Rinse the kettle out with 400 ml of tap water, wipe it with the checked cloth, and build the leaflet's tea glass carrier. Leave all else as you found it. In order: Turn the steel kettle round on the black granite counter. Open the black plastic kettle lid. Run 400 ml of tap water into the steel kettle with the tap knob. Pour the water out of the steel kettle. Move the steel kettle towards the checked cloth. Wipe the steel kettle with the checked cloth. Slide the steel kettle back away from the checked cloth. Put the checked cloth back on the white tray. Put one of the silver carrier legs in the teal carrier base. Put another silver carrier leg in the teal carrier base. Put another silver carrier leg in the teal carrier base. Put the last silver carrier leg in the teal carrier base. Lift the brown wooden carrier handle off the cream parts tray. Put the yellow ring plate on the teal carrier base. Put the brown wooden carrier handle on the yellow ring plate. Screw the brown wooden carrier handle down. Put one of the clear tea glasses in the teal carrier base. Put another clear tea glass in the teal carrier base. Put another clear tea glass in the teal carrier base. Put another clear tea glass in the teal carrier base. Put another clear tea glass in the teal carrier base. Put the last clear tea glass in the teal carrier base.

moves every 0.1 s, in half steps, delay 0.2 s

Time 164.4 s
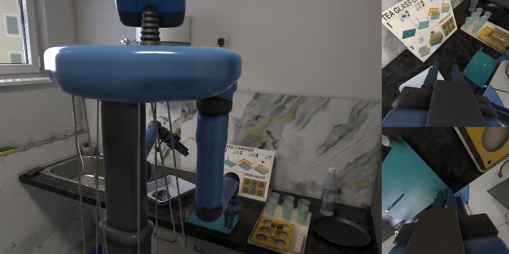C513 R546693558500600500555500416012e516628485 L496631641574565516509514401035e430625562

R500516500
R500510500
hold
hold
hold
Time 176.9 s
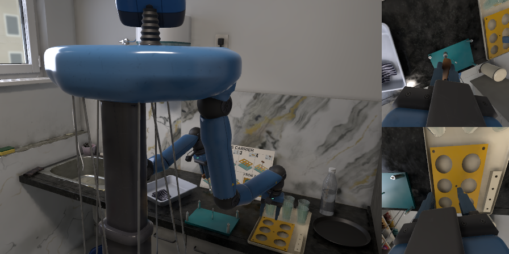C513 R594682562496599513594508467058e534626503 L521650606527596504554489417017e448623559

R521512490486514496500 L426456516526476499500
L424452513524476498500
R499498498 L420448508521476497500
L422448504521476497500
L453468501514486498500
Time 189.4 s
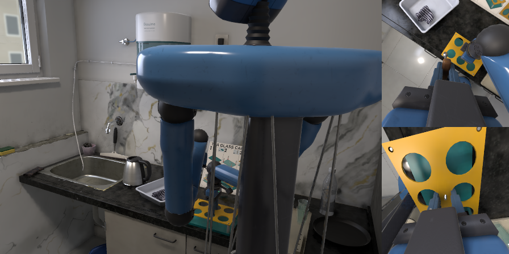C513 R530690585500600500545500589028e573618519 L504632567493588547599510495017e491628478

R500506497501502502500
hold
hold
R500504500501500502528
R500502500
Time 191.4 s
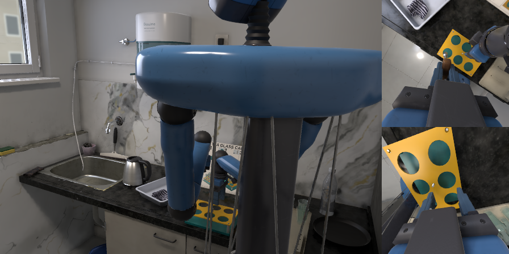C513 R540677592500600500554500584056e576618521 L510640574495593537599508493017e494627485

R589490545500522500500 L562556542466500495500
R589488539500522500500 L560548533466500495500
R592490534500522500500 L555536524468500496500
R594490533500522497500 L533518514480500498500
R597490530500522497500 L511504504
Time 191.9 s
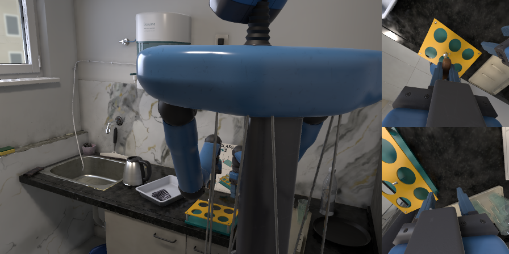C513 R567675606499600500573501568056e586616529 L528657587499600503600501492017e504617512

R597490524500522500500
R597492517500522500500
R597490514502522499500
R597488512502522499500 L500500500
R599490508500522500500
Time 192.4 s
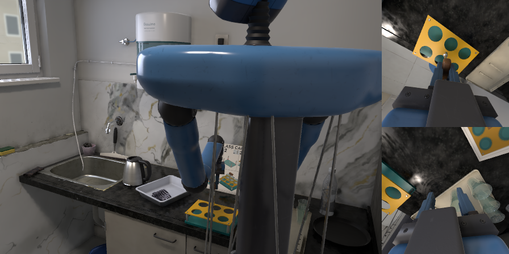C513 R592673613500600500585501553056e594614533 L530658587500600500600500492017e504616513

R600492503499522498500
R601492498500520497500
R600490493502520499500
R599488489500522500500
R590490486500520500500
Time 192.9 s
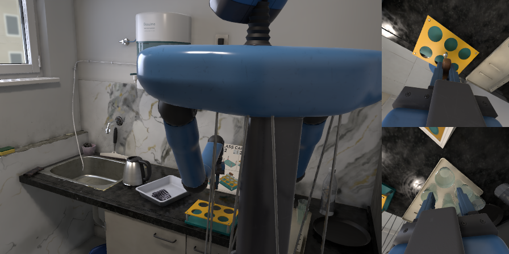C513 R620671614500600500594500535056e604613535 L530658588499600500600501492017e504616513

R555494490500512500500
R517498498
hold
hold
hold
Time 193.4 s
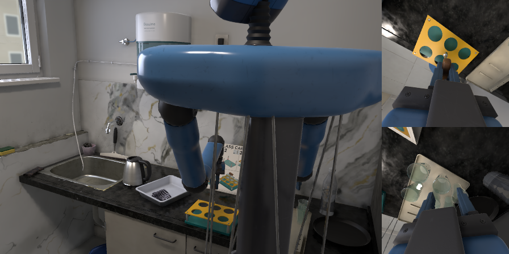C513 R636669611499600500597501523056e612611535 L530658587499600500600501492017e504616513

hold
L499504490
L500510484
L500514487
L499514496
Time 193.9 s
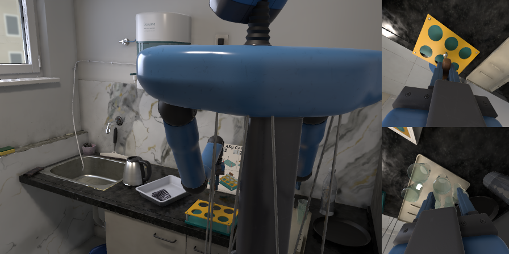C513 R635669612500600500597500523056e612611535 L530659586499600500600501492017e504616513

L500514500
L500514500
L500514500
L500512500
L500506500
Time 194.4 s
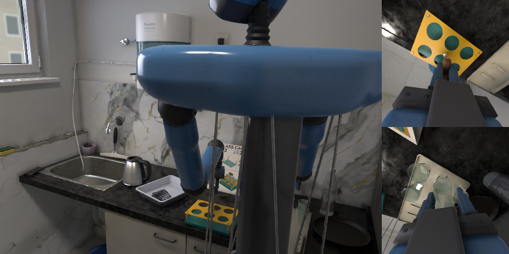C513 R635669612500600500597500523056e612611535 L530663585500600500600500492017e504617511

hold
hold
L499500498500542500500
L499500498500586500500
L499500498500600500500
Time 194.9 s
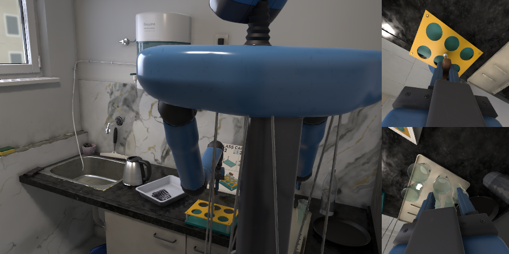C513 R635669611500600500597500523056e612611535 L530664585500600500599500487017e504617511

L500500497500602500500
L500500497500602500500
L500500497500602500500
L500500497500602500500
L500500497500602500500
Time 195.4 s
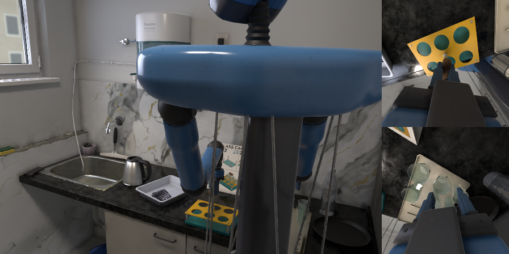C513 R635669612500600500597500523056e612611535 L530664585500600500546500411017e504617511

L500500497500602500500
L500500497498602501500
L500500497498602501500
L500500497498602501500
L500500497498602501500
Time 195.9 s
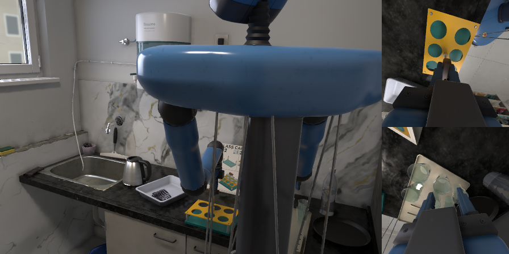C513 R635669612500600500597500523056e612611535 L530664586500600500443500418017e504617511

L499500496498594501540
L499500496498558501540
L499500496498520501540
L499500496498504501540
L500500497500500500540
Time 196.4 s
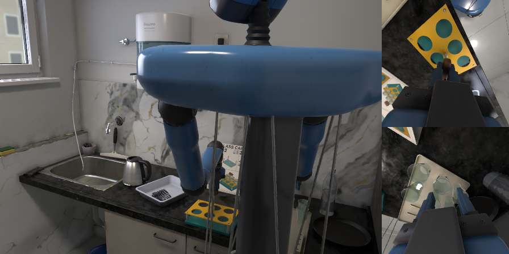C513 R635669612500600500597500523056e612611535 L530664586500600500405500469018e504617511

L500498500500498500540
L500498500500498500540
L501500502
hold
hold
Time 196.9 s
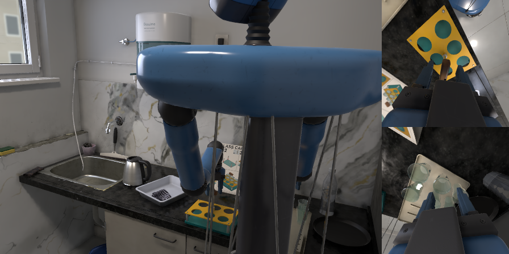C513 R635669611500600500597500523056e612611535 L530664585500600500405500469061e504617511

hold
hold
hold
hold
L475496492
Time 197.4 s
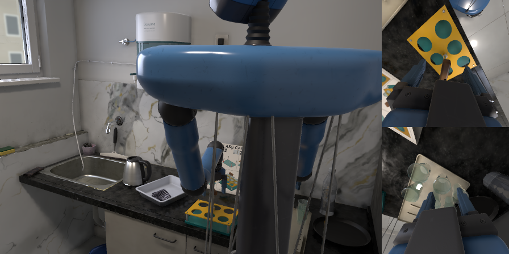C513 R635669611500600500597500523056e612611535 L530664585500600500405500469094e504617511

L455492481500498500500
L469494455500486500500
L488498431500472500500
L475500437500466500500
L452500462500466500500
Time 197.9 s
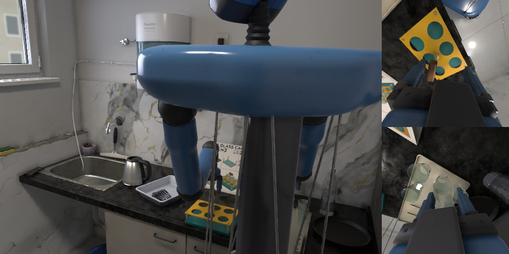C513 R635669612500600500597500523056e612611535 L524663578500600500408500462094e500620505

L448502497500466500500
L461502528497466500500
R498500501 L485500550498464501500
L513500555500464500500
L548500535500466500500
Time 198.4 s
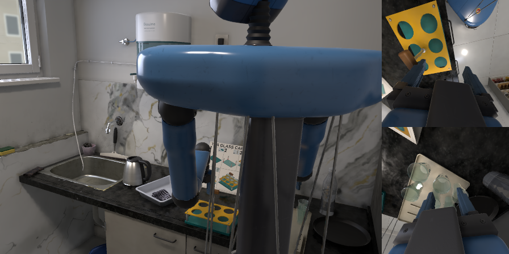C513 R635669611500600500597500523056e612611535 L514663575500600500425500434094e496623499

L573498506500466500500
L578498478501466502500
L570498456502466499500
L537500436502466499500
L503500429500466500500
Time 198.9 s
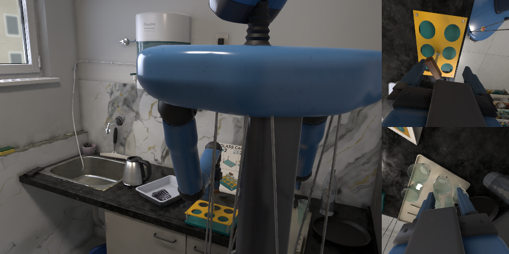C513 R635669612500600500597500523056e612611535 L529663578499600500452500412094e502620505

L471502451499466498500
L452502481499466498500
L448500510497466500500
L461500534498466501500
L496500554500466500500
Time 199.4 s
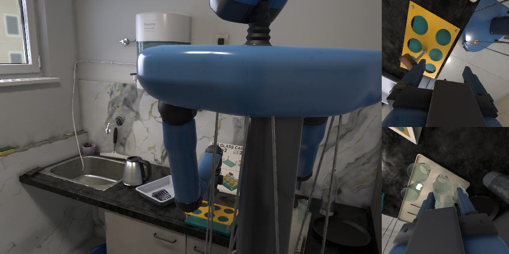C513 R635669611500600500597500523056e612611535 L525664567500600500483500401094e499624494

L532500562500466500500
L560500549500466500500
L576498521501466502500
L576498487501466502500
L564498461502466499500
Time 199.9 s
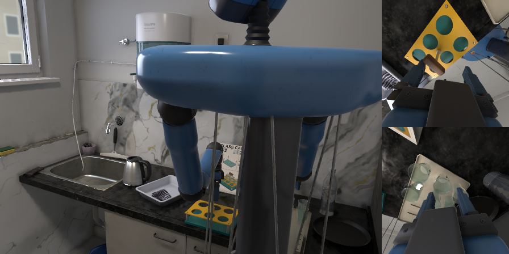C513 R635669612500600500597500523056e612611535 L531664580500600499516499401094e502620505

L528500447502466499500
L490500445500466500500
L463500460499466498500
L452500484499466498500
L453500522500466500500
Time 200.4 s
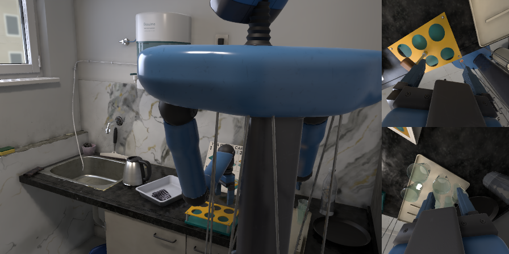C513 R636669611500600500597500523056e612611535 L540664569500600500547500412094e505622500

L467502557500466500500
L502500572500464500500
L536500569500464500500
L561498556501466502500
L571498534501468502500
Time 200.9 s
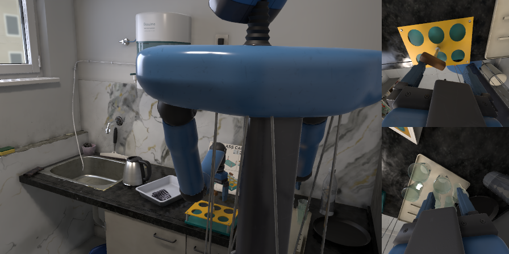C513 R635669611500600500597500523056e612611535 L533664579500600500574499433094e503620505

L563498496502468499500
L545498464502466499500
L517498449502466499500
L487500451500466500500
L457500471500466500500
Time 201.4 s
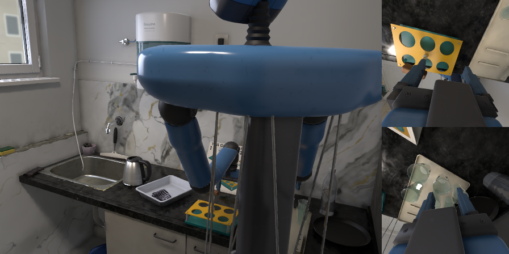C513 R635669612500600500597500523056e612611535 L548664581500600500592500461094e511615512

L439500500500466500500
L448502537500466500500
L468502567500464500500
L492500580500466500500
L505500570500470500500
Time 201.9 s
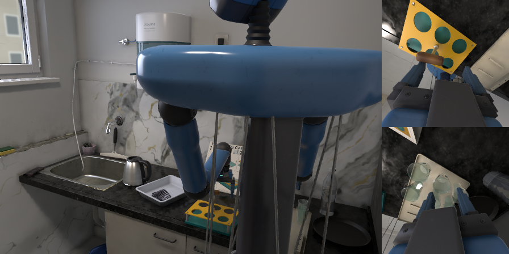C513 R635669611500600500597500523056e612611535 L537664581500600500600500493094e506619507

L479502515500480500500
L446504459
L455504454
hold
hold
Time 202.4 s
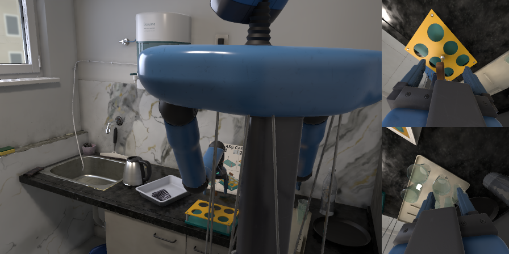C513 R636669612500600500597501523056e612611535 L530665587500600500599500513094e505616513

hold
hold
hold
L500498500
L500498500
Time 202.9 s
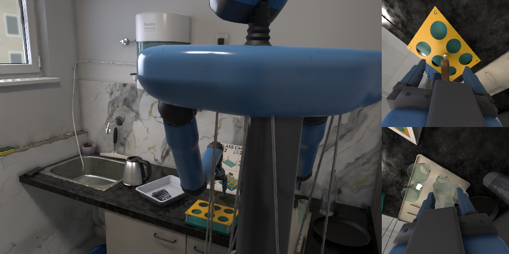C513 R636669612500600500597500523056e612611535 L530665586500600500599500512094e503617511

hold
hold
hold
L501500502500478500460
L500500500500458500460
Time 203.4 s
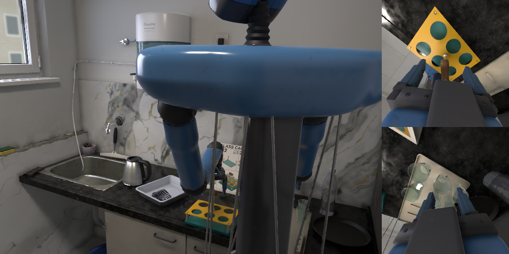C513 R635669611500600500597500523056e612611535 L530665586500600500599500512094e504617511

L500500497500470500460
hold
L500498500500498500460
L500498500500500500460
L500500500500500500460
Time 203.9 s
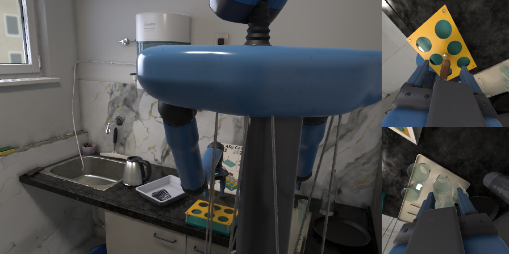C513 R635669611500600500597500523056e612611535 L530665586500600500595500532071e504617511

L500500500500500500460
L500500500500500500465
hold
hold
hold
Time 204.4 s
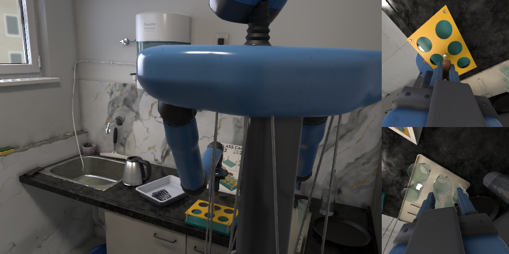C513 R635669611500600500597500523056e612611535 L530665586500600500595500532017e504617511

L503500500500546500500
L503500500500590500500
L500500500500602500500
L500500500500604500500
L500500500500604500500
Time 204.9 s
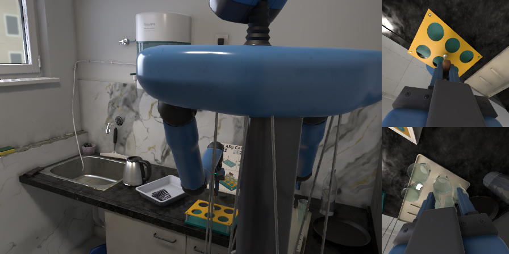C513 R635669611500600500597500523056e612611535 L530665586500600500599500490017e504617511

L500502500500604500500
L498502501500604500500
L498502501500604500500
L498502501500606500500
L497502503500606500500
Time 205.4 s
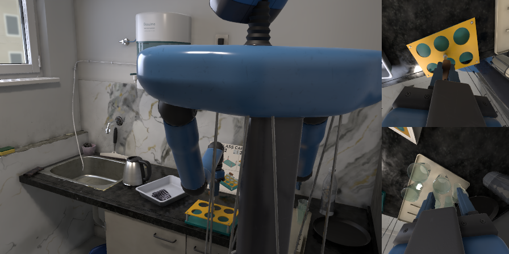C513 R635669611500600500597500523056e612611535 L530665586500600500546500411017e504617511

L497504503500606500500
L497504503500598500500
L498504504500562500500
L497504505500526500500
hold
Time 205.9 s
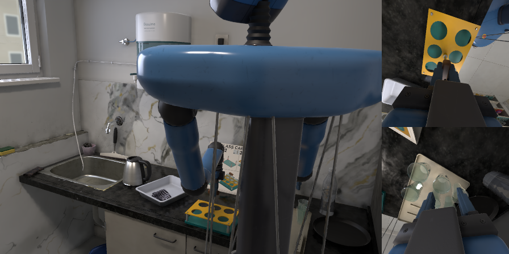C513 R635669611500600500597500523056e612611535 L530665585500600500458500409017e504617511

hold
hold
L498500504500504500533
L498498504
hold
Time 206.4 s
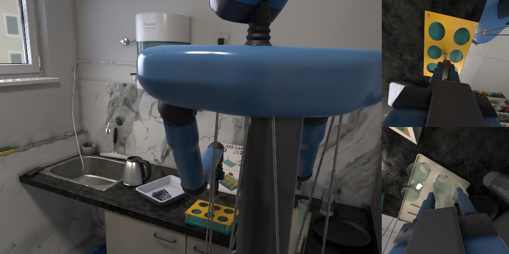C513 R635669611500600500597500523056e612611535 L530665585500600500454500411017e504617511

hold
hold
hold
hold
hold
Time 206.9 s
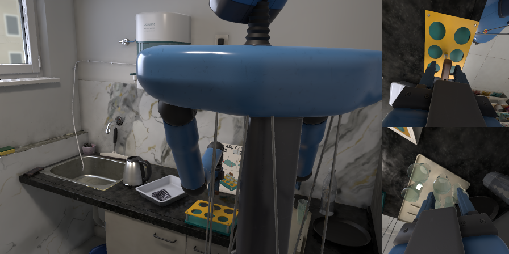C513 R635669612500600500597500523056e612611535 L530665586500600500453500412050e504617511

hold
hold
L497498497
hold
hold
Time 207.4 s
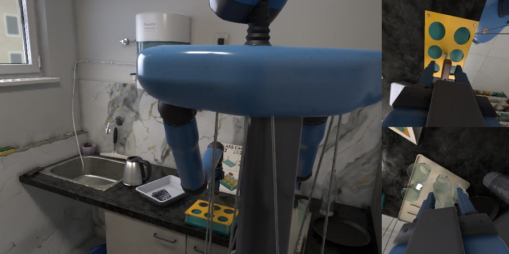C513 R635669611500600500597500523056e612611535 L530665586500600500453500412050e504617511

hold
R490516498500500500514 L502454499
R482532497 L493414501502498499500
R485522497 L454438505506490498500
R494506500 L413482506509480498500
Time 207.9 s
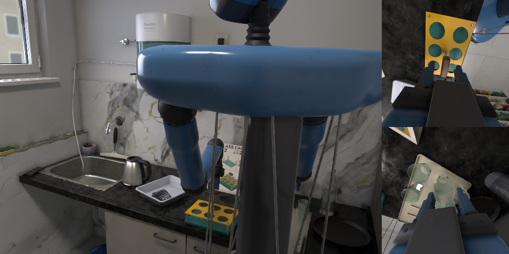C513 R634672611500600500597500523056e611611535 L530658586500600500453501412050e504617511

L395500503510476497500
L392498500511476498500
L393496495513474500500
L396496489513474500500
L398494482511474501500
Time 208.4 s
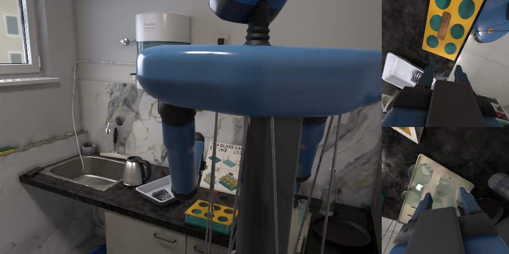C513 R632673611500600500597500523070e611612535 L505653587502599510471510405050e495620507

L398492477513474502500
L400492470513474502500
L401490464513474502500
L403486457513474502500
L413486456513474502500
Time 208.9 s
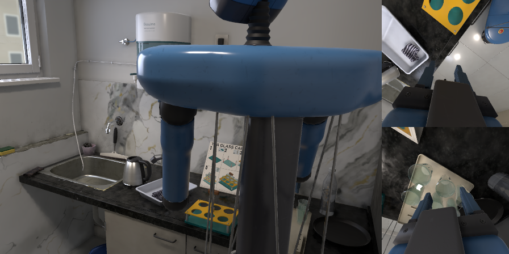C513 R633673611500600500597500523070e611612535 L476651581498597522496522403050e487624496

L448490473508484503500
L484496490
hold
hold
hold
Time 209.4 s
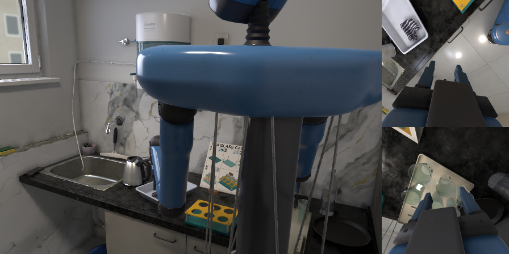C513 R633673611500600500597500523070e611612535 L461649573492595529509530405050e485626487

hold
R500516497
R500534494
R500544497
R502546499
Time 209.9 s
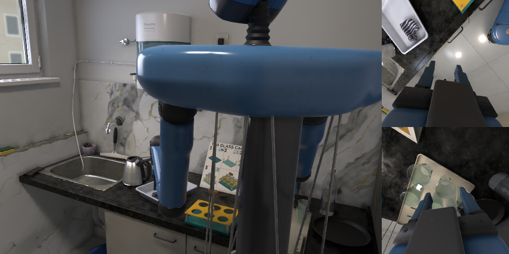C513 R633676611500600500597500523070e611612535 L461649573492595529509529405050e485626487

R500530500
hold
R500498500
R500498500502502499482
hold
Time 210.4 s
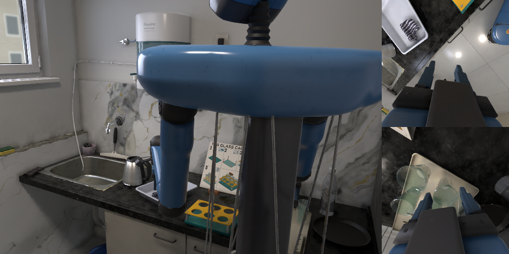C513 R633684611500600500597500523070e611611535 L461649574492595529509529405050e485626487

R500500500500500500500
hold
hold
hold
hold
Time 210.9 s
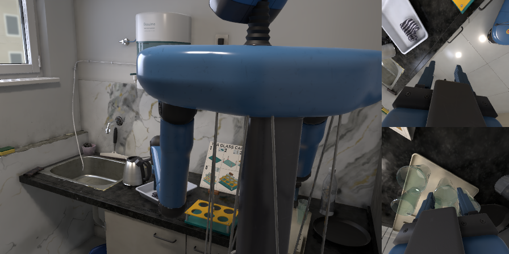C513 R633684611500600500597500523056e611611535 L461649574492595529509529405050e485626487

R500498500500500500493
R500498500500500500504
hold
hold
hold
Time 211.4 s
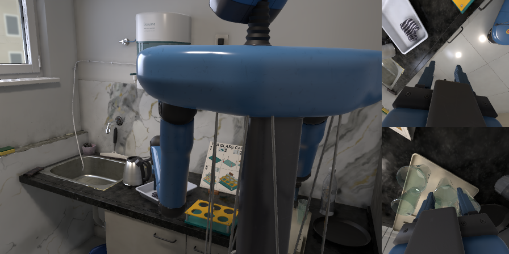C513 R633684611500600500597500523056e611611535 L461649574492595529509529405050e485627487

hold
hold
R500456500
R500410500
R500394497
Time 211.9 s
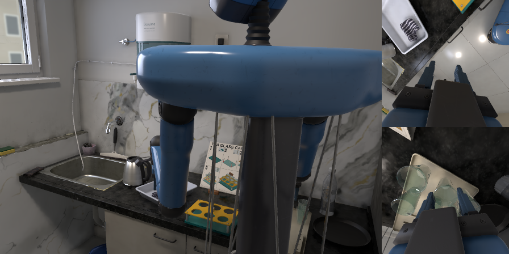C513 R633683611500600500597500523056e611611535 L461649574492595529509529405050e485626487

R493404501
R457440518
R421480534
R405498531500504500500
R401502519500510500500
